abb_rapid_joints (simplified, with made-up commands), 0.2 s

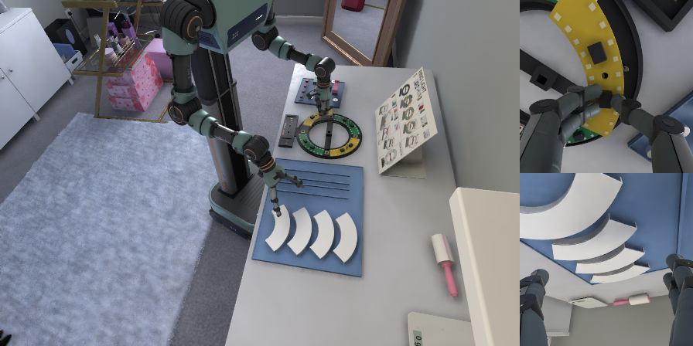R joints -13 10 101 9 -54 -88, 471 -291 136, 55 0 -83, 0 100 0, 126, tips 0 -75 146, 12 74 147, -12 74 147. L joints -19 5 102 5 -83 -33, 305 261 77, 0 -1 -100, -83 55 0, 9, tips 0 13 145, 12 -13 146, -12 -13 146. Torso joints 880. Base. Camera 845 -866 1121, -42 48 -77, 81 58 -8
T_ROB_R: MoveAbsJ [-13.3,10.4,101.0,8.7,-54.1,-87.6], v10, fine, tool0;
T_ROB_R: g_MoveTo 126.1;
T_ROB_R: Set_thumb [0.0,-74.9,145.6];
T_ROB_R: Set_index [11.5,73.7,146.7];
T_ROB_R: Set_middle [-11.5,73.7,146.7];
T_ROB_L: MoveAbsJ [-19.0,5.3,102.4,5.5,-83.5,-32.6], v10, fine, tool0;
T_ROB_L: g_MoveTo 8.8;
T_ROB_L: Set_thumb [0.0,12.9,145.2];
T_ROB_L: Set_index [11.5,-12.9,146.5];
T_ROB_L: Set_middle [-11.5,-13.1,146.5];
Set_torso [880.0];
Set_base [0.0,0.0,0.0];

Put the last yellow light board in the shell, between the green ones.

T_ROB_R: MoveAbsJ [-13.2,10.4,100.9,8.8,-54.0,-87.6], v10, fine, tool0;
T_ROB_R: Set_index [11.5,73.6,146.8];
T_ROB_R: Set_middle [-11.5,73.6,146.8];
T_ROB_L: MoveAbsJ [-21.5,7.1,103.0,7.3,-81.5,-32.1], v100, fine, tool0;
T_ROB_L: g_MoveTo 0.0;
T_ROB_L: Set_thumb [0.0,3.7,141.0];
T_ROB_L: Set_index [11.5,-5.8,143.6];
T_ROB_L: Set_middle [-11.5,-5.3,143.5];
